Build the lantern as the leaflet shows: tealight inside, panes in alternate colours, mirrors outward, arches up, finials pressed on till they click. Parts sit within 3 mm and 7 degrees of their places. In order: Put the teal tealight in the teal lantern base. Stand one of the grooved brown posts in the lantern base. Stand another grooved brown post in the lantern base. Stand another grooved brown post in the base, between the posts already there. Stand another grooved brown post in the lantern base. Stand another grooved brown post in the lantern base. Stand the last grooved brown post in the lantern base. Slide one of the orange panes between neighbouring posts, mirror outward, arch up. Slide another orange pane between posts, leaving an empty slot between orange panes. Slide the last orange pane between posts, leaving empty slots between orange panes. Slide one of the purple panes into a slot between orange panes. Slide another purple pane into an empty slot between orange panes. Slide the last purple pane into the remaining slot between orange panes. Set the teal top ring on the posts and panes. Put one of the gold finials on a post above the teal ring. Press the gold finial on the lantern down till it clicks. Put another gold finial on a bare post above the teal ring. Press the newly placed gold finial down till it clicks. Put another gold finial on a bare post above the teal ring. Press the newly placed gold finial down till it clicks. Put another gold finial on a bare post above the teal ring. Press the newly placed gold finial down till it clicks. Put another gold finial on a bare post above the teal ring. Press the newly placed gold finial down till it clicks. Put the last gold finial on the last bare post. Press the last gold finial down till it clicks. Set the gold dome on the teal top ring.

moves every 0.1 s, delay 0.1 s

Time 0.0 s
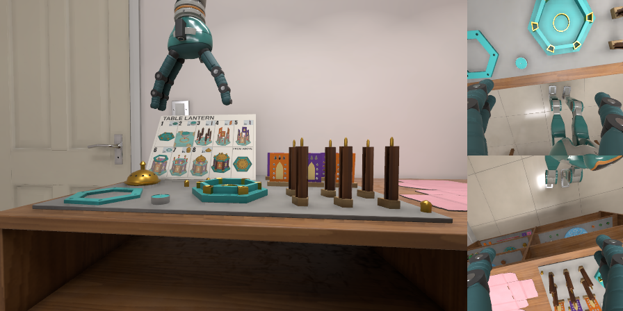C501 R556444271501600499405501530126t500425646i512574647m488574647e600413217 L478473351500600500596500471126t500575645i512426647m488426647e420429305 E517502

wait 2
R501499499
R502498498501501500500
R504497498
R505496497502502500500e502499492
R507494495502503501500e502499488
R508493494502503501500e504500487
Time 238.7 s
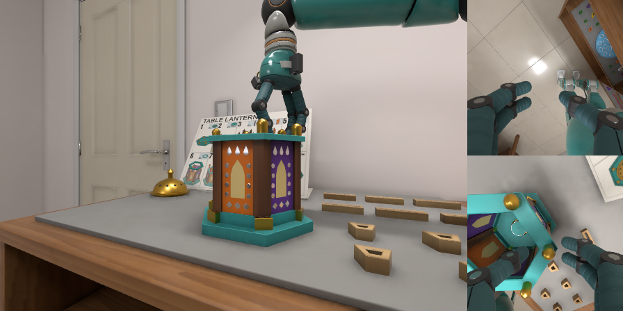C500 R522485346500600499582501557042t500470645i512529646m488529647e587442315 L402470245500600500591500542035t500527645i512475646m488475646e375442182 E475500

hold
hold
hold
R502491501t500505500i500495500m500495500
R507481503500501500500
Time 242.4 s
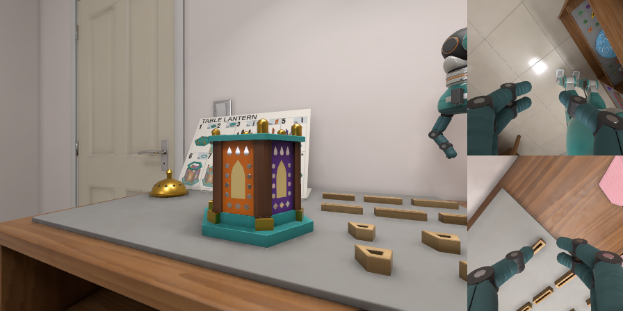C500 R627497362500600499540499408030t500476645i512523646m488523647e620450289 L402471245500600500591500542035t500527645i512475646m488475646e374442182 E475500

B508516484
R499500501 B509518482
B510520480
B511522478
B513524475
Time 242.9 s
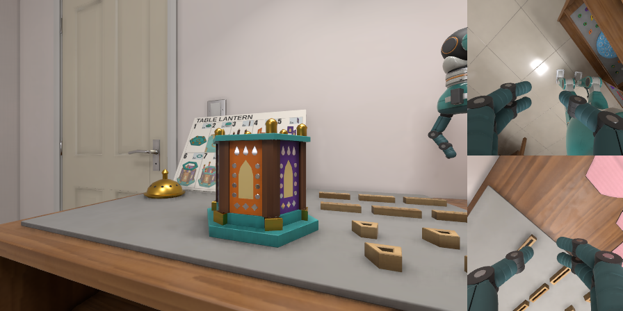C500 R626497362500600499540499408030t500476645i512523646m488523647e620450289 L402470245500600500591500542035t500527645i512475646m488475646e373442183 E475500

B514527473
B515529471
B516530469
B517532468
B517533466
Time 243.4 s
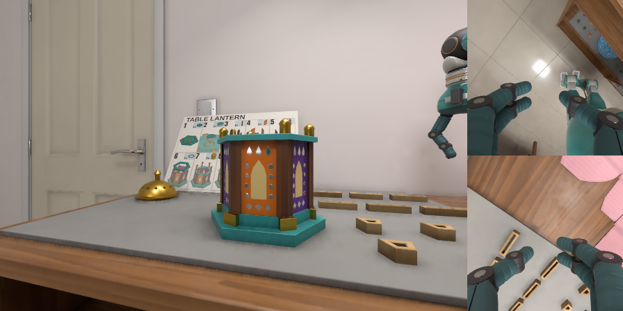C500 R627496362500600499540499408030t500476645i512523646m488523647e619451288 L402471245500600500591500542035t500527645i512475646m488475646e373442184 E475500

B518535465
B519536464
B519536463
B520537462
B520538461
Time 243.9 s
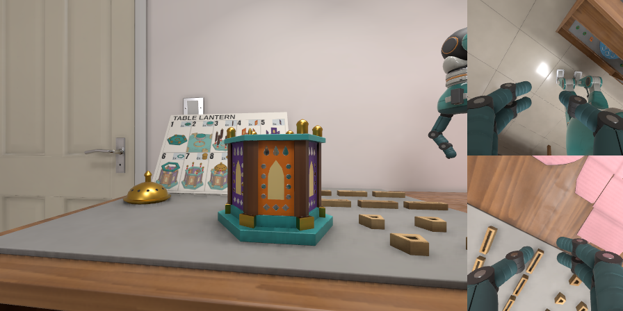C500 R626496362500600499540499408030t500476645i512523646m488523647e619450288 L402471245500600500591500542035t500527645i512475646m488475646e372442184 E475500

B520539461
B521539461
B521539460
B520538461
B520538461
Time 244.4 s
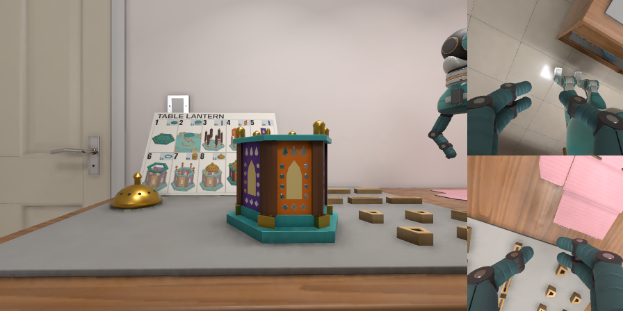C500 R627496362500600499540499408030t500476645i512523646m488523647e619450288 L402471245500600500591500542035t500527645i512475646m488475646e372442184 E475500

B520538461
B520537462
B520536463
B519535464
B518535465
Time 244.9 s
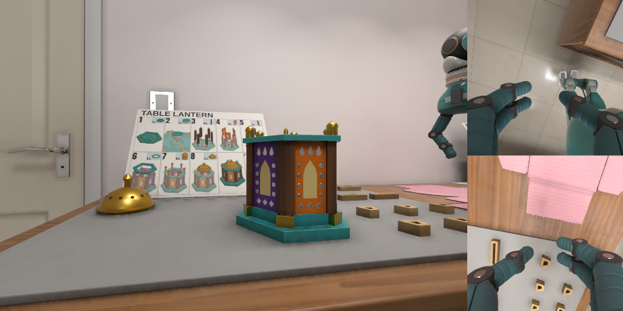C500 R626496362500600499540499408030t500476645i512523646m488523647e619450288 L402471245500600500591500542035t500527645i512475646m488475646e372442184 E475500

B517533467
B516531468
B515530470
B514528472
B514526473
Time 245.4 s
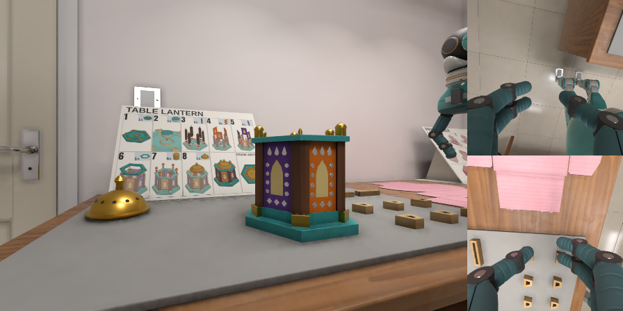C500 R627496362500600499540499408030t500476645i512523646m488523647e620450288 L402471245500600500591500542035t500527645i512475646m488475646e373442183 E475500

B513524476
B511522478
B510520480
B509517482
B507515485
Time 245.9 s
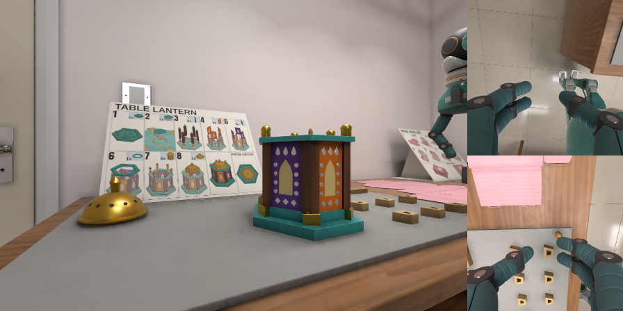C500 R627496362500600499540499408030t500476645i512523646m488523647e620451289 L402471245500600500591500542035t500527645i512475646m488475646e374442183 E475500

B506512488
B505510490
B504507493
B502505495
hold
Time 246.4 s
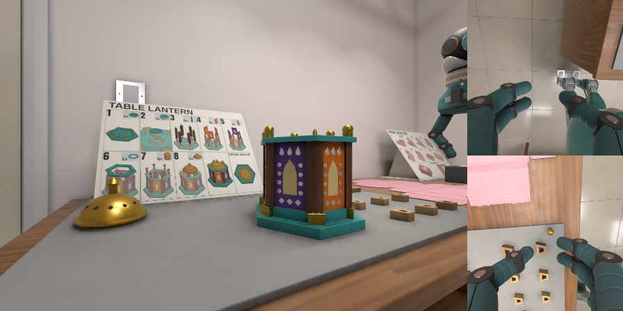C500 R627496362500600499540499408030t500476645i512523646m488523647e620450289 L402471245500600500591500542035t500527645i512475646m488475646e375442182 E475500

hold
hold
hold
hold
hold
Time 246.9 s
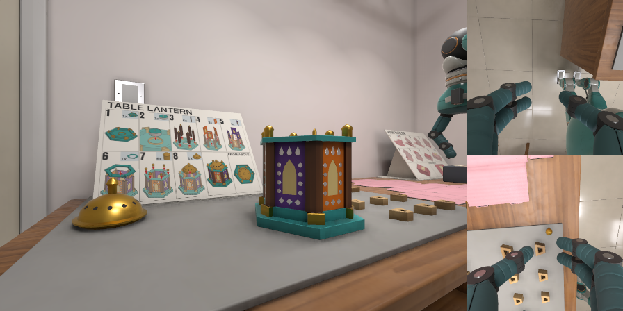C500 R627496362500600499540499408030t500476645i512523646m488523647e620450289 L402471245500600500591500542035t500527645i512475646m488475646e375442182 E475500

hold
R500500499500505500500
R500502499500512500500
R501506498500520501500
R501513497501525501500
R501527497501522500500
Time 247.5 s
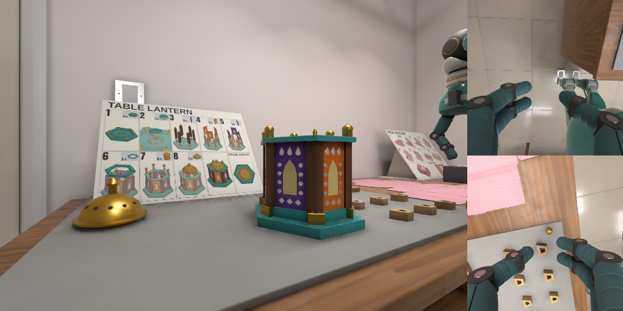C500 R627498361499600499519500402030t500476645i512523646m488523647e621451288 L402471245500600500591500542035t500527645i512475646m488475646e375442182 E475500

R500538498500515500500
R500535499500508501500
R500525500
R500513500
hold
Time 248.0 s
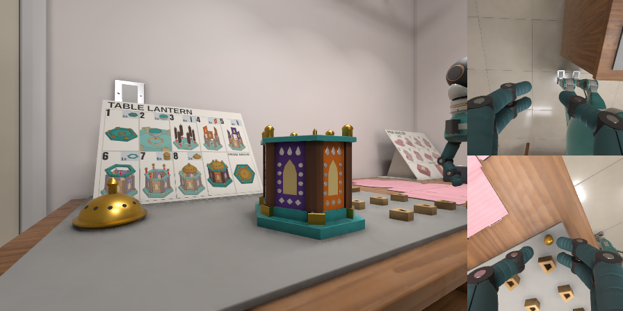C500 R627514361498600500499500400030t500476645i512523646m488523647e622452287 L402471245500600500591500542035t500527645i512475646m488475646e375442182 E475500

hold
hold
R500507499500500499500m500499500
R499514498t500507498i500494498m500494498
R499517498t500502500i500497500m500497500
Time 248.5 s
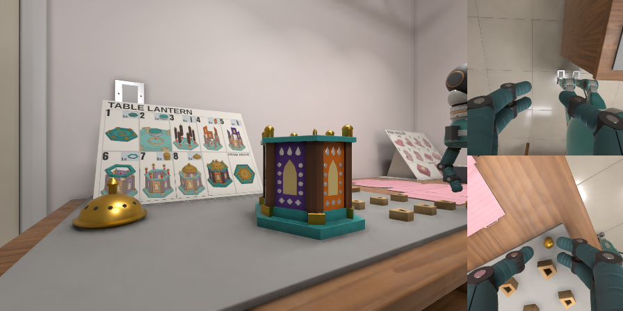C500 R626518360499600500499500400028t500477645i512522646m488522646e623452286 L402471245500600500591500542035t500527645i512475646m488475646e375442182 E475500

R500516499t500506499i500495499m500495499
R500510500t500515495i500488497m500488496
Rt500501500i500499500m500498500
Rt500508497i500493498m500493498
Rt500491504i500506503m500506503
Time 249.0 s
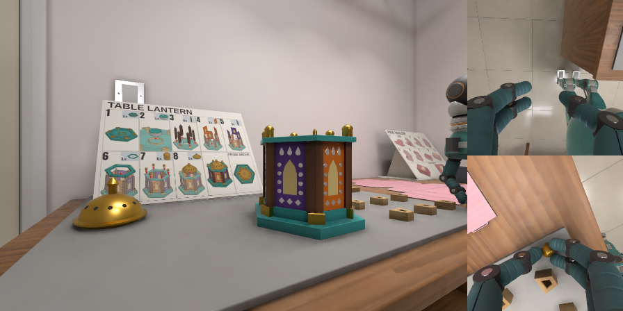C500 R626522360499600500499500400011t500486643i512514645m488514645e623452287 L402471245500600500591500542035t500527645i512475646m488475646e375442182 E475500

Rt500493503i500505502
Rt500493503i500501502m500501502
Rt500498501i500496501m500496501
Ri500495500
Ri500495500m500494500
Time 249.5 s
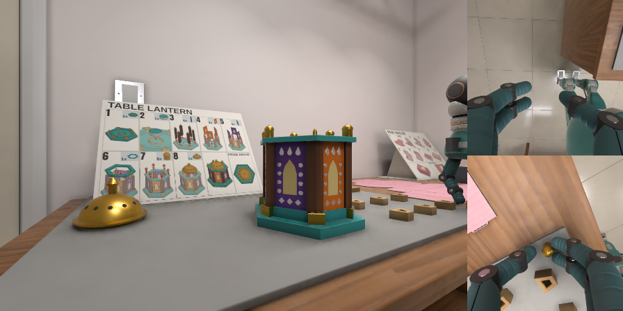C500 R626522360499600500499500400017t500480646i512514647m488514647e623452287 L402471245500600500591500542035t500527645i512475646m488475646e375442182 E475500

Ri500494500m500494500
Rm500494500
Ri500494500m500494500
Ri500494500m500494500
Rt500505499i500497499m500497499
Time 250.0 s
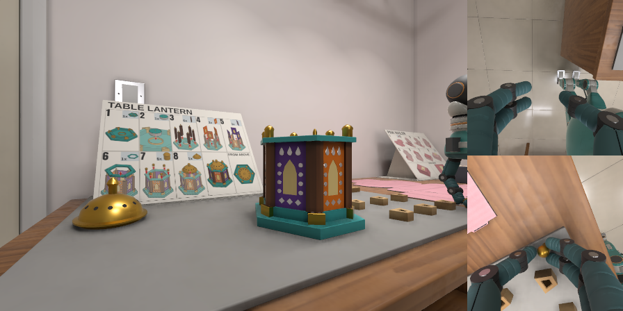C500 R626522360499600500499500400010t500480646i512507647m488507647e623452287 L402471245500600500591500542035t500527645i512475646m488475646e375442182 E475500

Rt500508497i500496497m500496497
R500499500
R500491500t500508498i500495498m500495498
R499480500m500494498
R489471496
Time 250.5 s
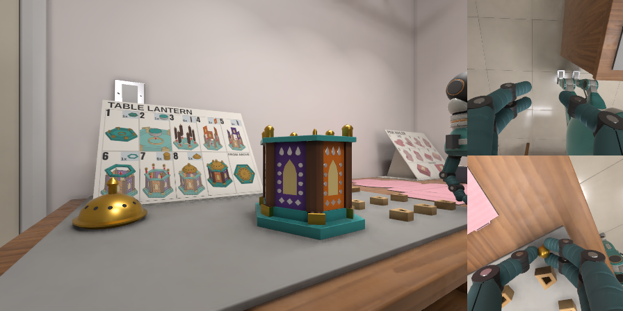C500 R626518360499600500499500400005t500484645i512506646m488506647e623452286 L402471245500600500591500542035t500527645i512475646m488475646e375442182 E475500

R476467492i500494498m500494497
R464470488m500493497
R457475485499501500500t500507497
R453479484t500508497i500494497e503501495
R452479484m500493497e501502499
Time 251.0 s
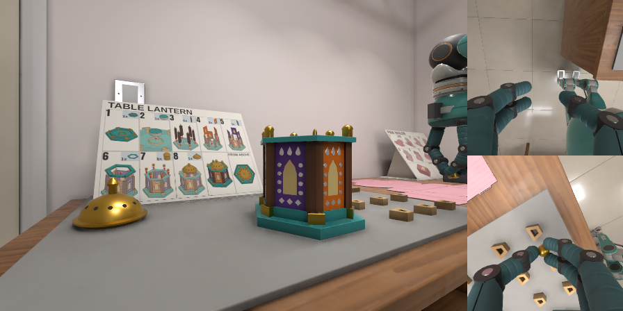C500 R607503353500600500498500400005t500484645i512506646m488506647e625450281 L402471245500600500591500542035t500527645i512475646m488475646e375442182 E475500

R452479484500501501500
R452480483
R452479484499501501500
R452480484499501501500
R452480484
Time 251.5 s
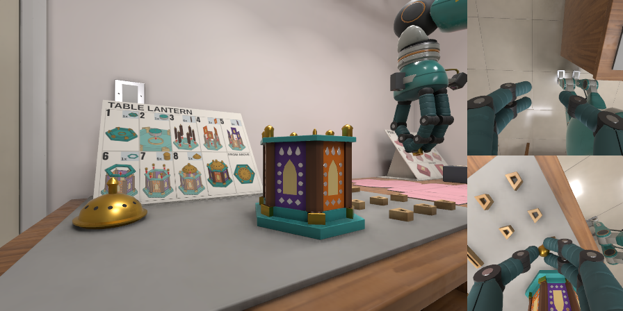C500 R580491344499600500496500400005t500484645i512506646m488506647e623449285 L402470245500600500591500542035t500527645i512475646m488475646e375442182 E475500

R453479484499501500500
R453479483
R452480483500501501500
R452480484e479492523
R453480484499501501500e475489524
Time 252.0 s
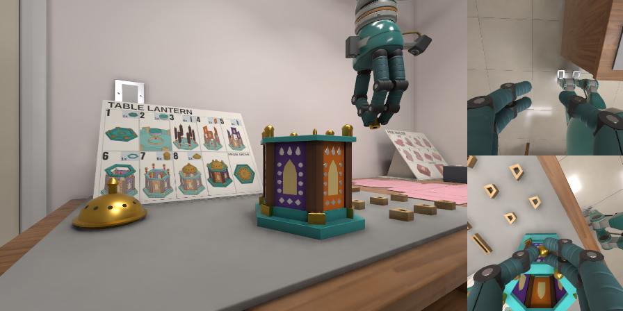C500 R554480335499600500495500400005t500484645i512506646m488506647e613446297 L402470245500600500591500542035t500527645i512475646m488475646e375442182 E475500

R452479483e472488524
R453482484499501500500e469487523
R458496486e474492519
R466512488500501501500
R481521493
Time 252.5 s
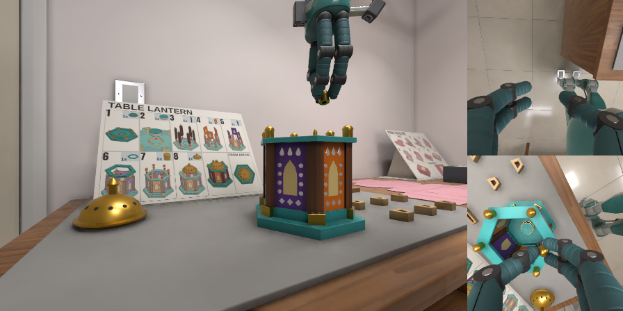C500 R531475326499600499493499400005t500484645i512506646m488506647e599442308 L402471245500600500591500542035t500527645i512475646m488475646e375442182 E475500

R494522498
R499516500
R500508500
hold
hold
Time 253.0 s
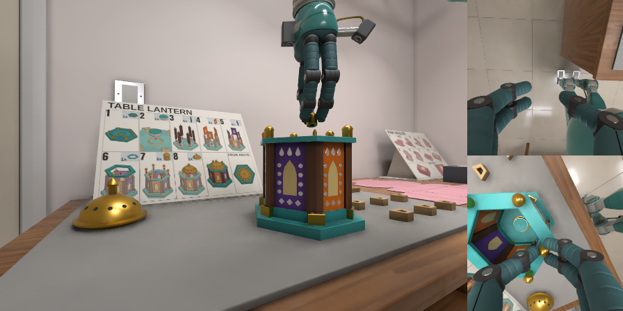C500 R529482326499600499493499400005t500484645i512506646m488506647e599443308 L402471245500600500591500542035t500527645i512475646m488475646e375442182 E475500

hold
R501502499
R501504498
R501505497
R501504497
R501504498
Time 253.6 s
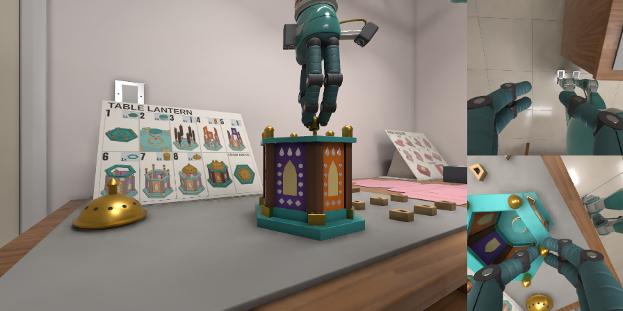C500 R529484325498600499493499400005t500484645i512506646m488506647e600444308 L402471245500600500591500542035t500527645i512475646m488475646e375442182 E475500

R501505499
R501506499
R500506500
R500500500
hold
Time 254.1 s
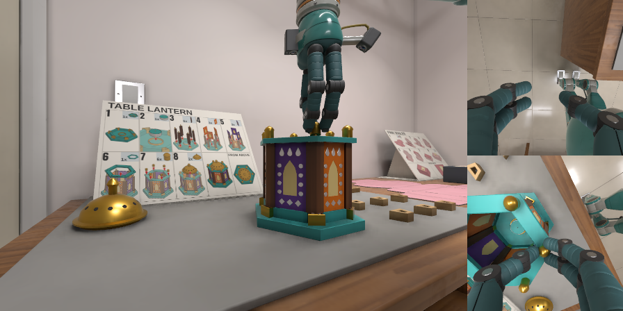C500 R530486324499600500493500400004t500484645i512506646m488506647e601444308 L402471245500600500591500542035t500527645i512475646m488475646e375442182 E475500

hold
hold
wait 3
Rt500503499i500497499m500497499
R500500500t500499500i500501500m500501500
Rt500498500i500502500m500502500
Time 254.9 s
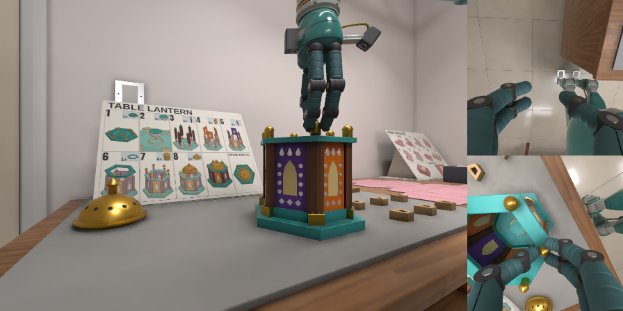C500 R530486324499600500493499400006t500484645i512507647m488506647e601444308 L402471245500600500591500542035t500527645i512475646m488475646e375442182 E475500

Rt500497500i500503500m500503500
Rt500496500i500503500m500503500
Rt500491500i500513499m500514499
Rt500484500i500521499m500522499
Rt500488500i500518500m500518499
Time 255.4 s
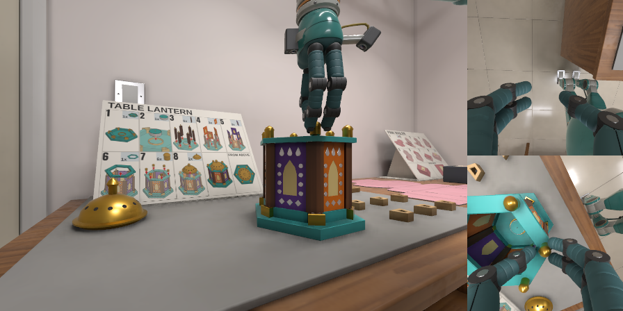C500 R530486324499600499493499400027t500474645i512518646m488518647e601444308 L402471245500600500591500542035t500527645i512475646m488475646e375442182 E475500

Rt500495500m500511500
Rt500501500i500504500
Ri500501500
hold
R500500501
hold
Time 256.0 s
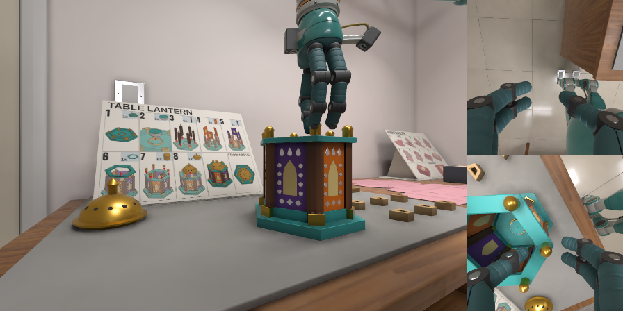C500 R530486324498600499493499400042t500470645i512529646m488529646e601444308 L402471245500600500591500542035t500527645i512475646m488475646e375442182 E475500

R499501501
R499501501
R499501501500500499500
R500501501
R500507501
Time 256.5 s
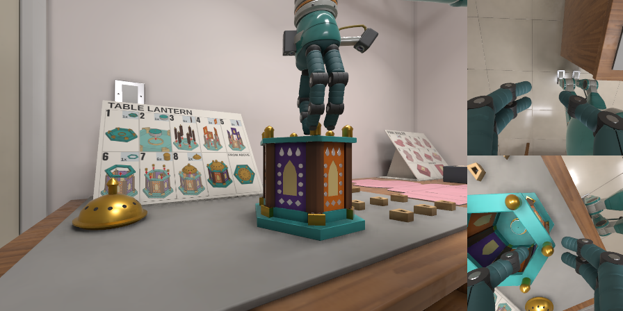C500 R529486325499600499493499400042t500470645i512529646m488529646e600444308 L402471245500600500591500542035t500527645i512475646m488475646e375442182 E475500

R500517501
R500528500
R500536498
R500537498
R500531498
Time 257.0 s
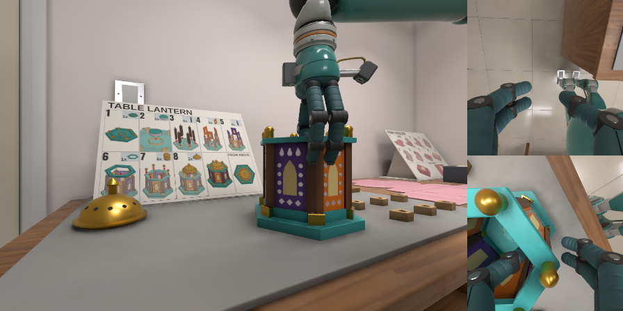C500 R529501325500600499493499400042t500470645i512529646m488529646e602449309 L402471245500600500591500542035t500527645i512475646m488475646e375442182 E475500

R500524498
R500516499
R500512500
R500512500
R501513500
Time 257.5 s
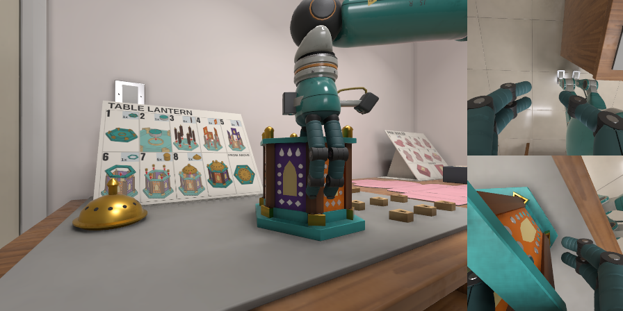C500 R529509324499600500493500400042t500470645i512529646m488529646e603451309 L402471244500600500591500542035t500527645i512475646m488475646e375442182 E475500

hold
R502507500
R502498500
R501483501
R500467503e499488497
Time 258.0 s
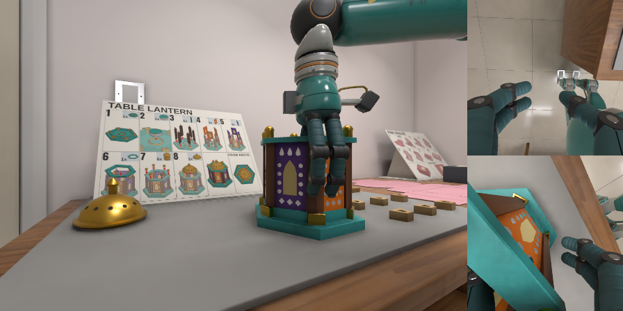C500 R529506324499600499493499400042t500470645i512529646m488529646e602450309 L402471245500600500591500542035t500527645i512475646m488475646e375442182 E475500

R500458502
R500455501
R500462501
R500471501
R500484500
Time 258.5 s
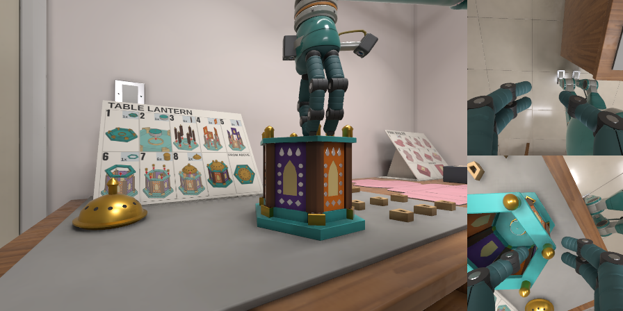C500 R529485325499600499493499400042t500470645i512529646m488529646e600444308 L402471245500600500591500542035t500527645i512475646m488475646e375442182 E475500

hold
R500499500
hold
Rm500499500
R500494500t500502500i500498500m500498500
R500484500t500512497i500491498m500491498
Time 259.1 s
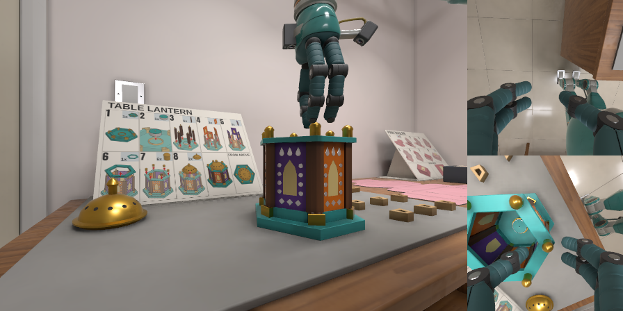C500 R529482325499600499493499400041t500470645i512529646m488528646e600444308 L402471245500600500591500542035t500527645i512475646m488475646e375442182 E475500

R489482502t500504500i500497500m500497500
R473486505500499500500t500513497i500490498m500490498
R460496508t500496502i500502501m500502501
R453507510m500503501e459496519
R451513510501499500500e458498517
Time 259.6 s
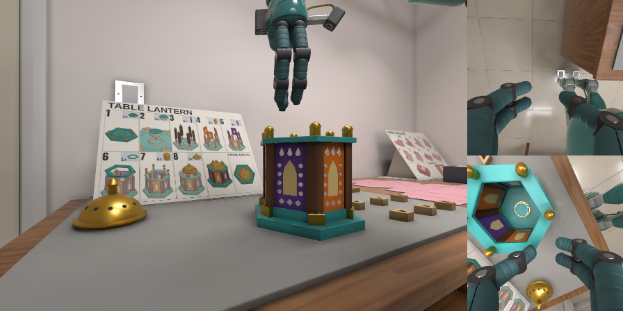C500 R514478328500600499494499400030t500476645i512524646m488523646e584441316 L402471245500600500591500542035t500527645i512475646m488475646e375442182 E475500

R452514509e458501515
R451515509500499501500e457503513
R451514510500499501500
R450515510
R451514510501499500500
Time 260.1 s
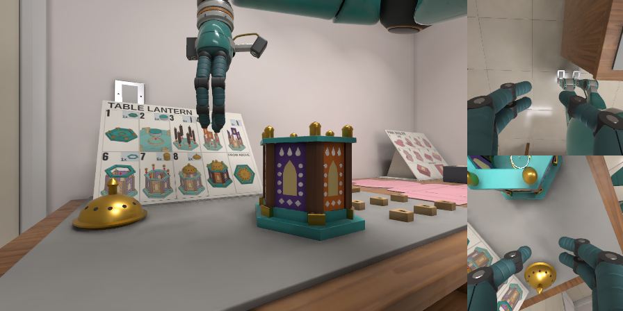C500 R487486334500600499495499400035t500473646i512526646m488526647e559443323 L402471245500600500591500542035t500527645i512475646m488475646e375442182 E475500

R451514510
R452514509501499501500
R451514509
R451514510500499501500
R453515509
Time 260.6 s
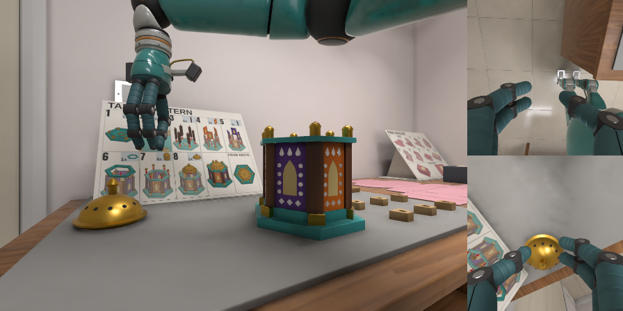C500 R460493339499600499497499400035t500473646i512526646m488526647e531448321 L402471245499600500591500542035t500527645i512475646m488475646e375442182 E475500

R456516509501499500500
R468518506
R485520503501499501500
R498515502
R501506501
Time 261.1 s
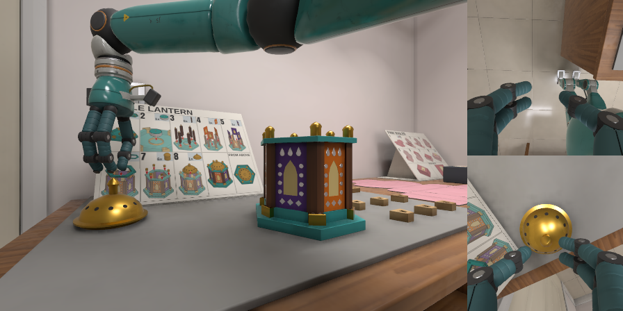C500 R446502342499600500499500400035t500473646i512526646m488526647e516453316 L402471245500600500591500542035t500527645i512475646m488475646e375442182 E475500

hold
hold
R500501500t500501500m500499500
R501508500t500503499i500498500m500498499
R500515500t500512496i500492498m500491497
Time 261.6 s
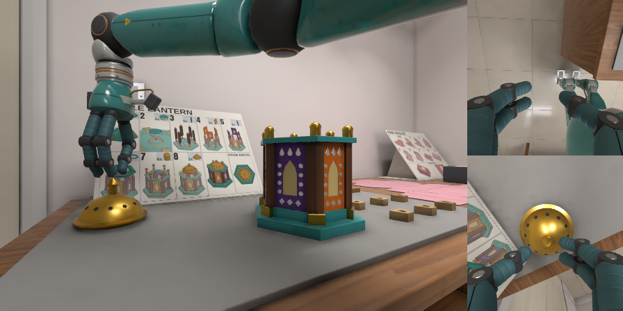C500 R446504342499600500499500400034t500474646i512525646m488525647e516454316 L402471245500600500591500542035t500527645i512475646m488475646e375442182 E475500

R500518500t500503499i500498500m500498500
R500517500t500511497i500492498m500491498
R500511500t500496502i500501501m500501502
Rt500504500i500496500m500497500
R500500500t500494502i500503501m500504501
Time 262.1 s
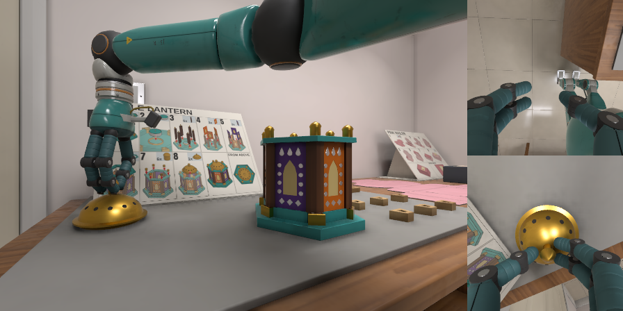C500 R446511342499600500499500400022t500481644i512520646m488520646e517458317 L402471245500600500591500542035t500527645i512475646m488475646e375442182 E475500

Ri500502501
Rt500501501i500498501m500497501
Rm500496501
Ri500495500
Rt500504500i500495500m500495500
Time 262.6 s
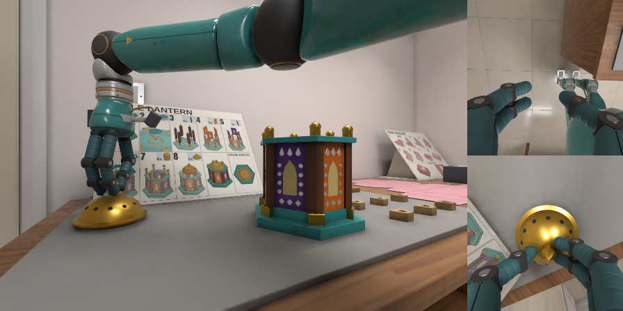C500 R446511342499600500499500400019t500482645i512518647m488518647e517458318 L402471245500600500591500542035t500527645i512475646m488475646e375442182 E475500

Rt500504501i500495500m500494500
Rt500504500i500495500m500494500
Rt500505500i500495500m500494500
Rt500506500i500495500m500494500
Ri500495500m500499499
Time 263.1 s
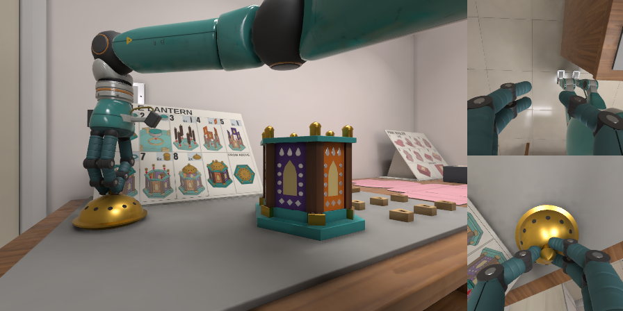C500 R446511342499600500499500400006t500488646i512511647m488511648e517458318 L402471245500600500591500542035t500527645i512475646m488475646e375442182 E475500

Rt500500499i500494500
Rt500503498i500498499m500495498
Rt500506497i500496498m500492498
R500498500t500508497
R500490500m500494498
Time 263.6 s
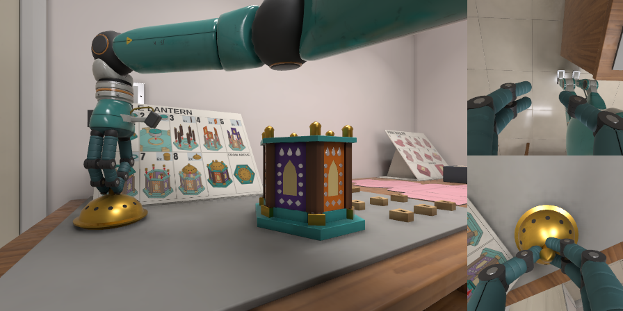C500 R446511342499600500499500400003t500489645i512508647m488510647e517457317 L402471245500600500591500542035t500527645i512475646m488475646e375442182 E475500

R500479500
R501466500t500506498
R504457500
R516456500i500496498m500493497
R529460500t500507497
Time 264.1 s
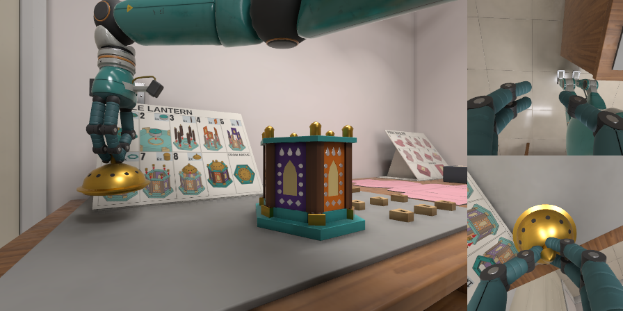C500 R449493342499600501499500400002t500490645i512508647m488510647e519448316 L402471245500600500591500542035t500527645i512475646m488475646e375442182 E475500

R539466501t500508496i500495497m500492497
R544473501
R547478501i500495498
R548478501t500508497m500492497
R549479501e544489503
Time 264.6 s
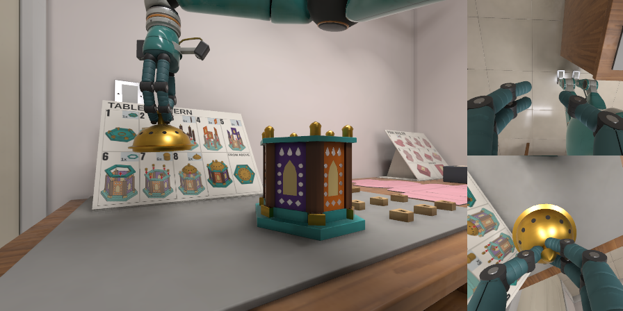C500 R473478342499600501499501400002t500490645i512508646m488510647e542441321 L402471245500600500591500542035t500527645i512475646m488475646e375442182 E475500

R548480501e543483497
R548480501e541483494
R548480501e540489493
R548480501500500499500e539488490
R548480500e538489488
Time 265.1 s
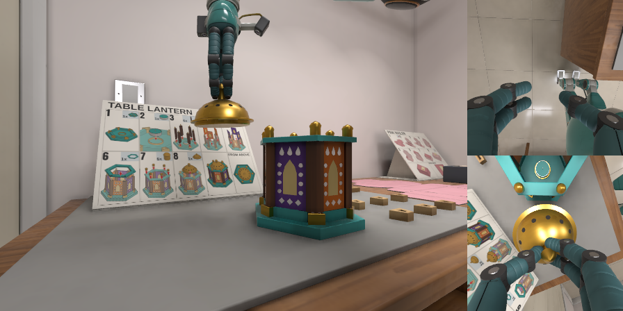C500 R500467343499600501499501400001t500490645i512508646m488509647e566433318 L402471245500600500591500542035t500527645i512475646m488475646e375442182 E475500

R548479500e536490486
R549481501e535492485
R549486501e535498486
R547496501e534505488
R534517501e529511492
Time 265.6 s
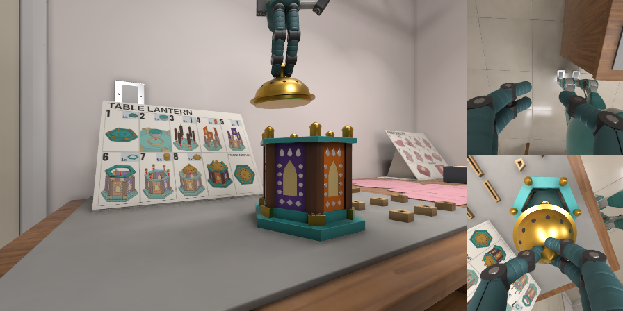C500 R526460343499600500499500400001t500490645i512508646m488509647e586432310 L402471245500600500591500542035t500527645i512475646m488475646e375442182 E475500

R518532501
R506533500
R501525500
R500514500
R500506500
